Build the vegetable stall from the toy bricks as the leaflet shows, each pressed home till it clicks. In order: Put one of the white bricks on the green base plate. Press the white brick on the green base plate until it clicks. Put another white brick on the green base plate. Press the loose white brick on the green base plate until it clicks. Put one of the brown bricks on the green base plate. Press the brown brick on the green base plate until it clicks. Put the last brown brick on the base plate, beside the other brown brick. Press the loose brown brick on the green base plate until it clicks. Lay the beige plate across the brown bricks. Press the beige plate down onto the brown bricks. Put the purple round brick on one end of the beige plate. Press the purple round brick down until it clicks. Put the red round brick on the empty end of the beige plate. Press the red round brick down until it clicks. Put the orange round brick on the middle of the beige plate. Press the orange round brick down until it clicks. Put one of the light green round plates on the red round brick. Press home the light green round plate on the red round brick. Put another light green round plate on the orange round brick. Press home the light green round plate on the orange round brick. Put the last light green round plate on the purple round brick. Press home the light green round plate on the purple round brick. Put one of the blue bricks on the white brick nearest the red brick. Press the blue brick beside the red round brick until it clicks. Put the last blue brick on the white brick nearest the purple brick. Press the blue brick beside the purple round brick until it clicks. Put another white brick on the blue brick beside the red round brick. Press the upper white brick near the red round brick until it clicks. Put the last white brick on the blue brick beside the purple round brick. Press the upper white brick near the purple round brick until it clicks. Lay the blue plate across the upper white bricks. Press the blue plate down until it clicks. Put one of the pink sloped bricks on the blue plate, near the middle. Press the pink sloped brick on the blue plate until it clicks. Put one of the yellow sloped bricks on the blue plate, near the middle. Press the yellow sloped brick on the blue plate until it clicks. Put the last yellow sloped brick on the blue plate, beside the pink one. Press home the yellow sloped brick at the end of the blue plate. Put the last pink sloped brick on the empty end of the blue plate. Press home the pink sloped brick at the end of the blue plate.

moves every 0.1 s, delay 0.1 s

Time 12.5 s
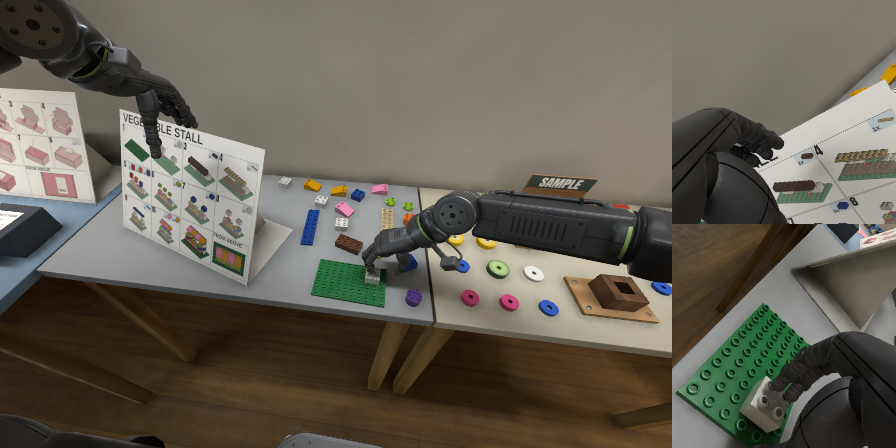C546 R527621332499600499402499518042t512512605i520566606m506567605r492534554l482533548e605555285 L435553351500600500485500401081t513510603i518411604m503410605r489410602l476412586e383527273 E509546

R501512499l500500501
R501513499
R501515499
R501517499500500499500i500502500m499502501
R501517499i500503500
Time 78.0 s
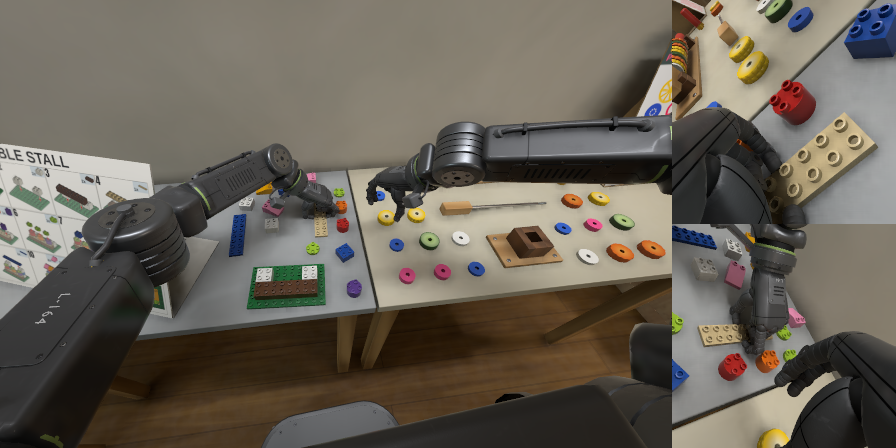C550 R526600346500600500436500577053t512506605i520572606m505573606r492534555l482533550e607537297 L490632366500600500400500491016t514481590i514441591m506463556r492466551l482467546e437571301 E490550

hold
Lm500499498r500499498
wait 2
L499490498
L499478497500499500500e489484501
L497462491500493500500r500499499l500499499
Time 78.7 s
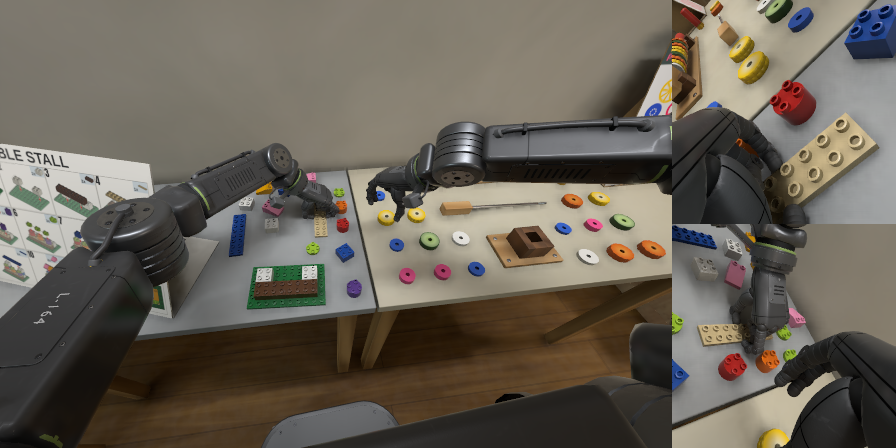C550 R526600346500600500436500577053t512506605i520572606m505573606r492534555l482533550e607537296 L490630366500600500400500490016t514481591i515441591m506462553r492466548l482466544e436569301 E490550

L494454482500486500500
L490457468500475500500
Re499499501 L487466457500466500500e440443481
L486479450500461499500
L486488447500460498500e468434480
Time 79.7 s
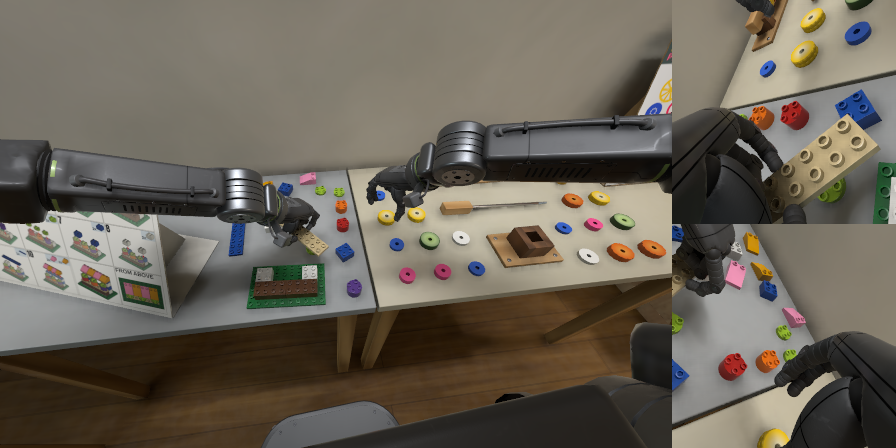C550 R526600346500600500436500577053t512506605i520572606m505573606r492534555l482533550e607537297 L481615337498600499439498421016t514481591i515441591m506462553r492465547l482465543e407538291 E490550

L486499448502454499500e493513498
L486503451502456499500e502509504
L486508454502460500500e513503510
L489515464501469500500e519500513
L492520476500479501500e522497514
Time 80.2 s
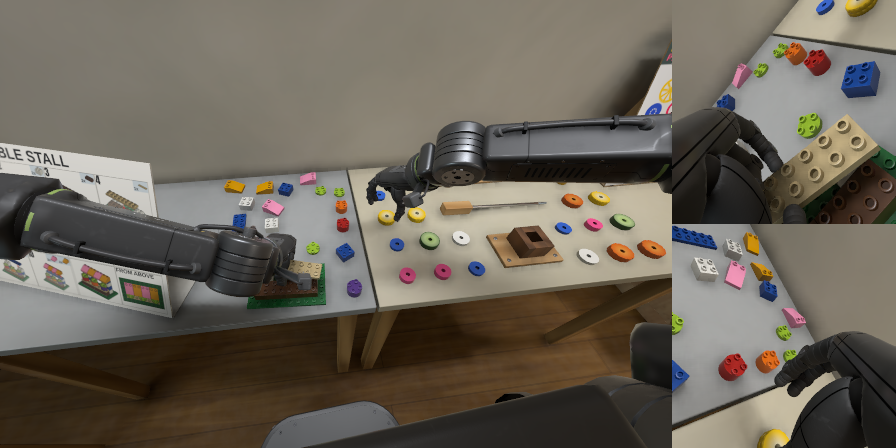C550 R526600346500600500436500577053t512506605i520572606m505573606r492534555l482533550e607537297 L476616317500600500492500400016t514481591i515441591m506462553r492465547l482465543e404542290 E490550

L495518487e518497511
Le512497507
L499505497
L499502499500499500500
hold
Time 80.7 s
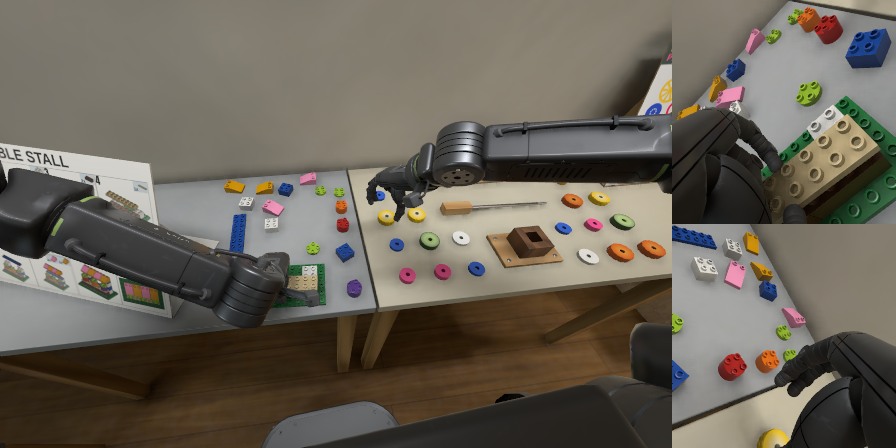C550 R526600346500600500436500577053t512506605i520572606m505573606r492534555l482533550e607537297 L475622313500600500505500400016t514481591i515441591m506462553r492465547l482465543e410542293 E490550

L500500499
hold
L499502499500499499500
L498506500500499497500
L498508500500498496500
L498507500
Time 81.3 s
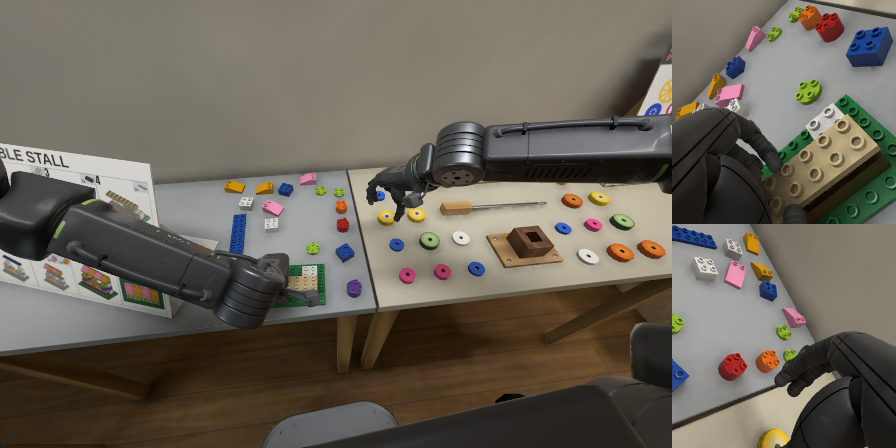C550 R526600346500600500436500577053t512506605i520572606m505573606r492534555l482533550e607537297 L475623313502600500507500400016t514481591i515441591m506462553r492465547l482465543e409543293 E490550

L499505500
L499504500
L500504499
L500503499
L500504499
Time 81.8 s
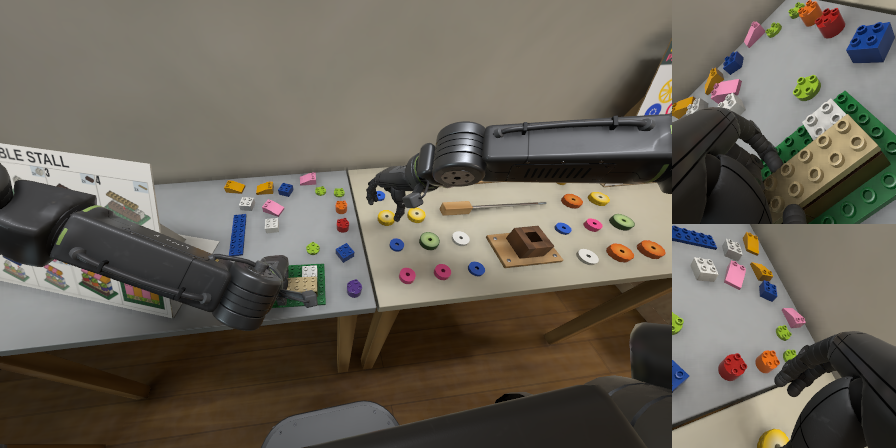C550 R526600346500600500436500577053t512506605i520572606m505573606r492534555l482533550e607537297 L475625313503600500508500400016t514481590i515441591m506462553r492465547l482465543e408545293 E490550

hold
hold
Lt502491498r499499499
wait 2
L499499499t501494498i500507498
L499496499t500498500i500502500
L500492499t499501500i500499500
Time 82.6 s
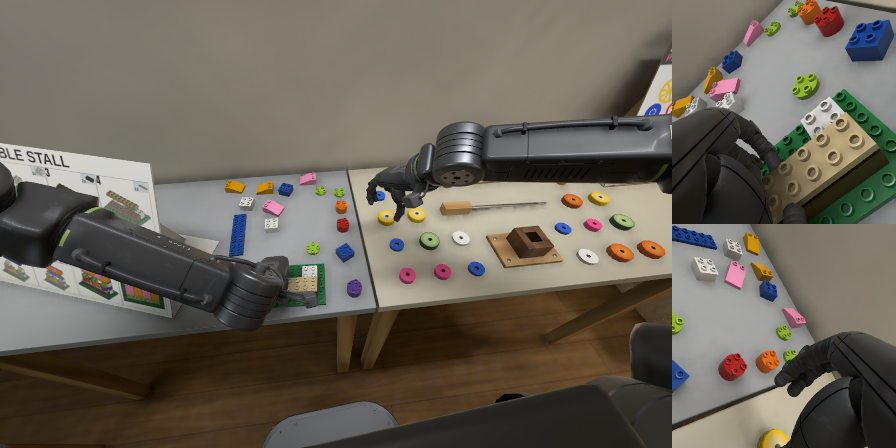C550 R526600346500600500436500577053t512506605i520572606m505573606r492534555l482533550e607537297 L475625313503600500508500400016t514480590i514442591m506462553r491464547l482465543e408545293 E490550

L500487499t499502500e499489498
L500482499t499503500i500499500e499483497
L500480497t500503500i500497500m500500501r500501501l500500501e504475498
L501482490500500501500t499508500i499491500m500501504r500500503l500501503e509472500
L502486482t499512506i498486506m500502506r500501503e516472502
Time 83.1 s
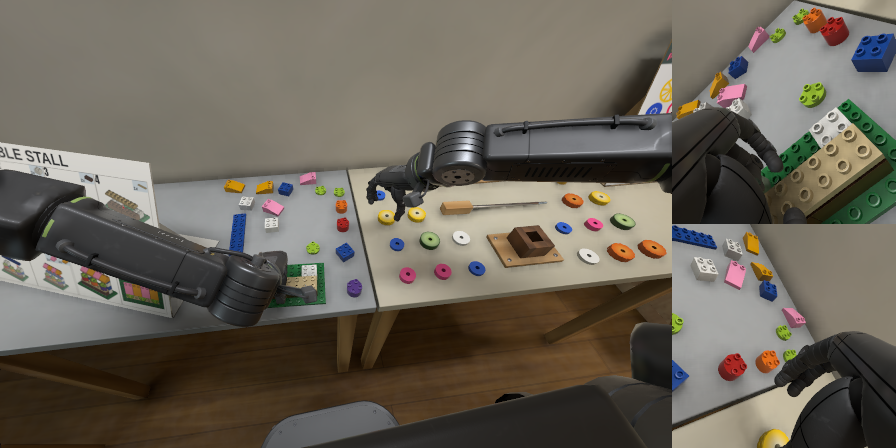C550 R526600346500600500436500577053t512506605i520572606m505573606r492534555l482533550e607537297 L475620313504600500508500400020t513483590i514439591m506462553r491464547l482465543e408540292 E490550

L503493476500500502500t499513509i498487509m500501506r500502506l501501504e521476505
L503499474m499500505r500500503l500500503e525480507
L502505479500500502500i500496503r500499503e523487508
L501510486t500502501m500500502r500500502l500500501e519493508
L500512493r500500502l500500501
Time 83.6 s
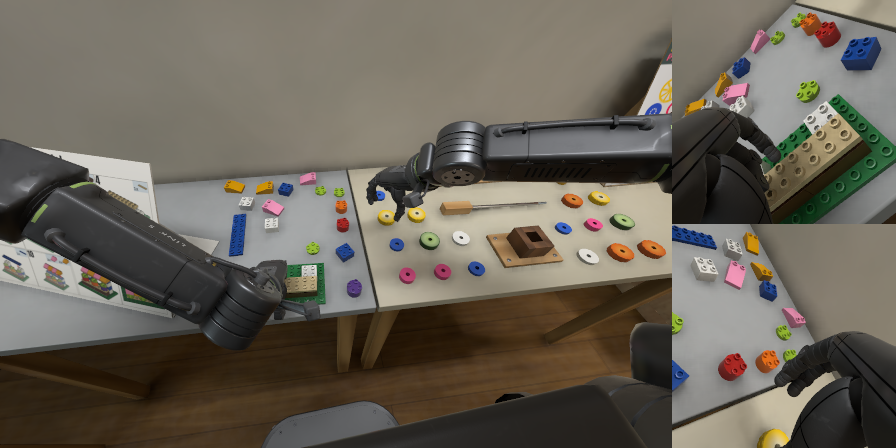C550 R526600346500600500436500577053t512506605i520572606m505573606r492534555l482533550e607537297 L476618305501600500508500400042t512498599i512423600m505463561r491465553l481466548e417531295 E490550

L500513497m500500501
L500513498r500500501l501500501
L499513499
L499516499r500501501
L499518499i501501502l500501501
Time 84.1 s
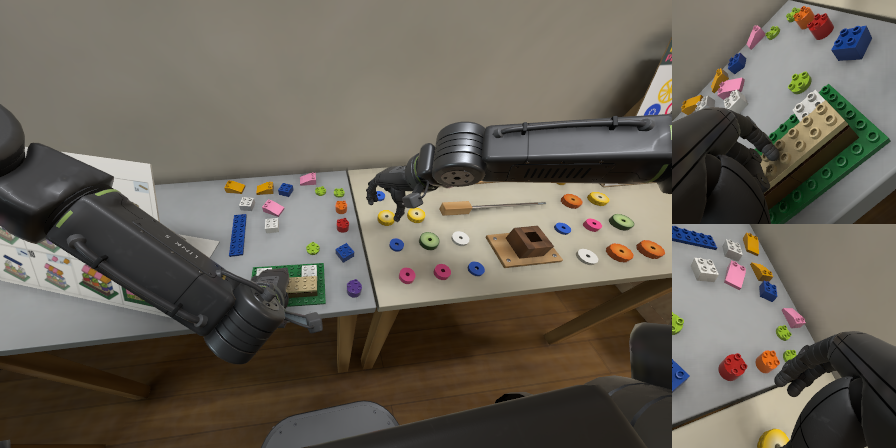C550 R526600346500600500436500577053t512506605i520572606m505573606r492534555l482533550e607537298 L476622305501600502508502400043t512499600i512422598m505464562r491465555l482466549e419534297 E490550

L499518499
L498514499i501502504
L498507499i502502505
L498499499e498491497
L498491500i502503505e499483494
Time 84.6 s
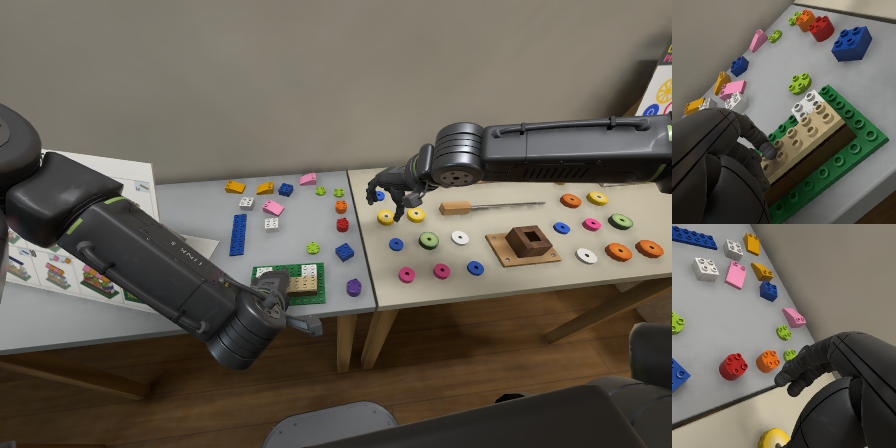C550 R526600346500600500436500577053t512506605i520572606m505573606r492534555l482533550e606537298 L476623305501600505508505400043t512499600i511421598m505464562r491466556l482467550e419535298 E490550

L499486500495500501500i502503504e503475493
L500486499
L500489498498500501500i500500499
Li499499498
hold
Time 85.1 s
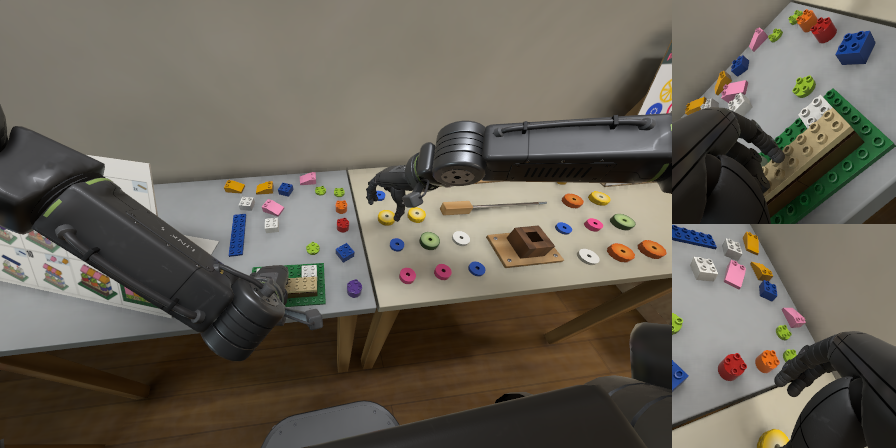C550 R526600346500600500436500577053t512506605i520572606m505573606r492534555l482533550e607537297 L476618304500600500508500400042t512499600i514425603m505464562r491466556l482467550e420528295 E490550

Li499499499
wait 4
L500500499
hold
hold
L503499497e509497501
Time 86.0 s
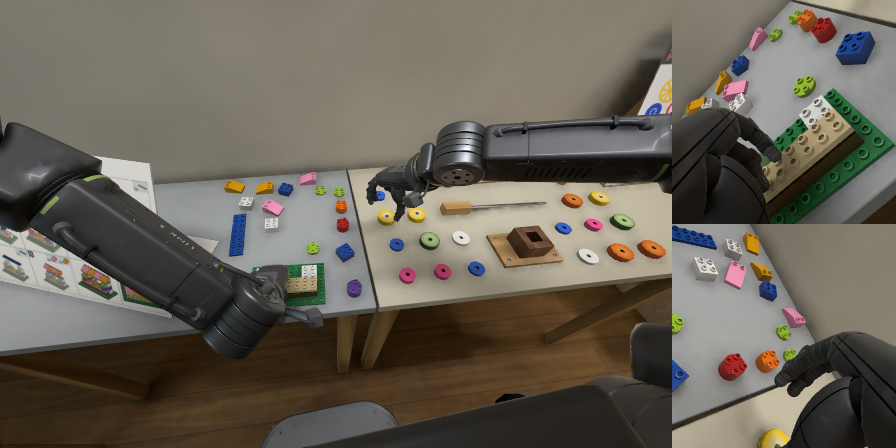C550 R526600346500600500436500577053t512506605i520572606m505573606r492534555l482533550e607537297 L476618304500600500508500400043t512499599i512423601m505464562r491466556l482467550e421527295 E490550

L506499494e514495503
L507502493e516498504
L505507495
L502510497
L500511498
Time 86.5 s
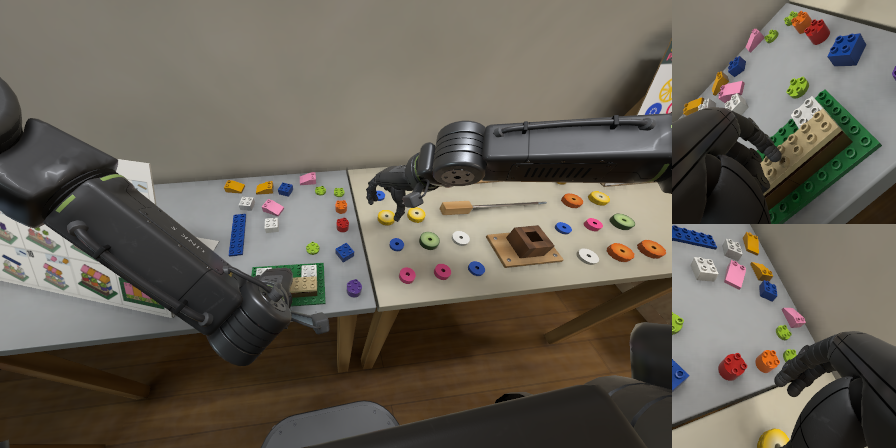C550 R526600346500600500436500577053t512506605i520572606m505573606r492534555l482533550e607537297 L478619302500600500508500400043t512499599i512423601m505464562r491466556l482467550e425527297 E490550

L499511499
L499513499
L499515499
L499517499i501500501
L498517499i502500502
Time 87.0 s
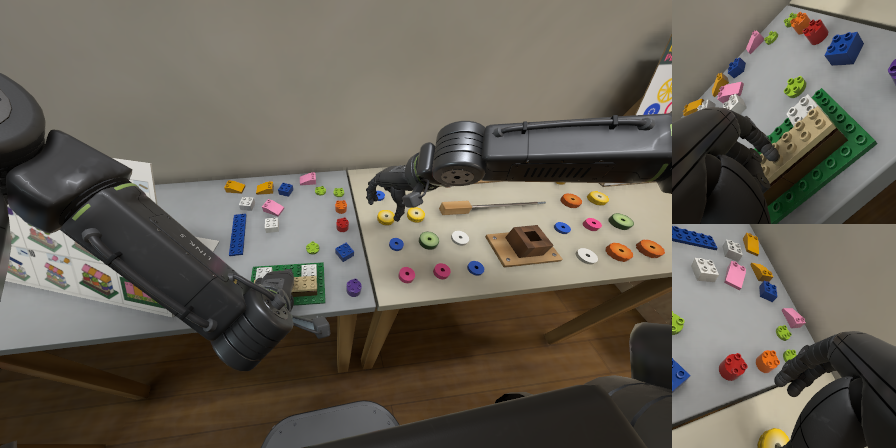C550 R526600346500600500436500577053t512506605i520572606m505573606r492534555l482533550e606537298 L478621303500600503508503400043t512499599i511423598m505464562r491466556l482467550e426530299 E490550

L498514500i502500503
L498507499i502499504
L499499499i502499505
L499492499i502499505e496487495
L499486499e497482492
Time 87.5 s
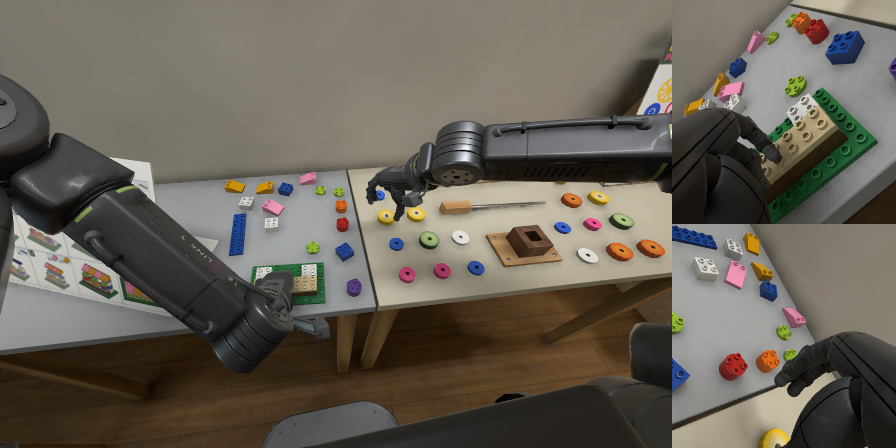C550 R526600346500600500436500577053t512506605i520572606m505573606r492534555l482533550e607537298 L478620303500600503508503400042t512499600i513424601m505464562r491466556l482467550e425529298 E490550

L499487499i501498502e496484493
L500489498i499500500
Li499500498
Li499501498
hold
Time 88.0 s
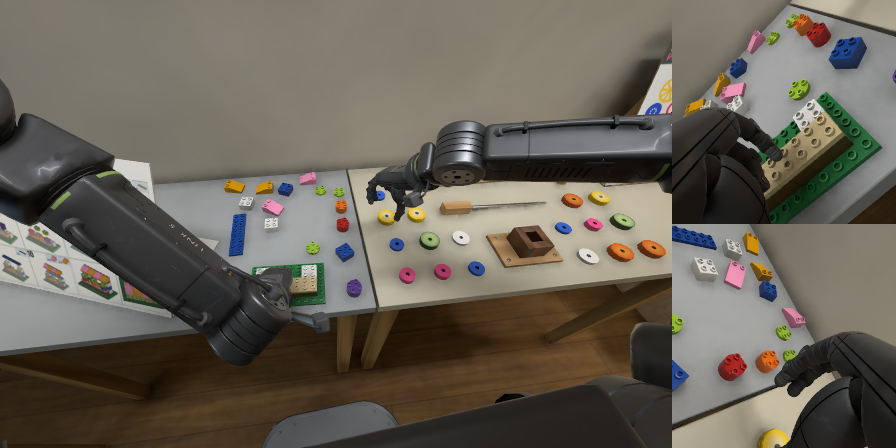C550 R526600346500600500436500577053t512506605i520572606m505573606r492534555l482533550e607537297 L478617302500600500508500400043t512499600i513423601m505464562r491466556l482467550e425525296 E490550

hold
L492500504
L486502509
L485506511
L487509508
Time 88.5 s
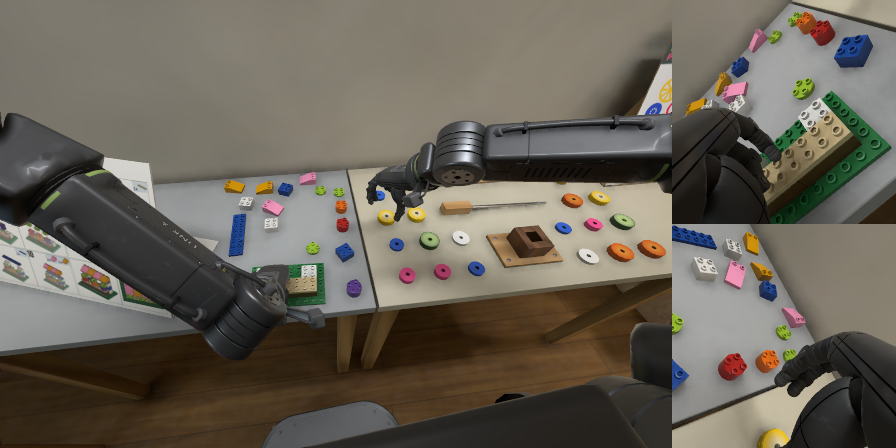C550 R526600346500600500436500577053t512506605i520572606m505573606r492534555l482533550e607537297 L475618305500600500508500400043t512499599i513423600m505464562r491466556l482467550e421525294 E490550

L493511505
L496511502
L498510500
L499510499
L499513499
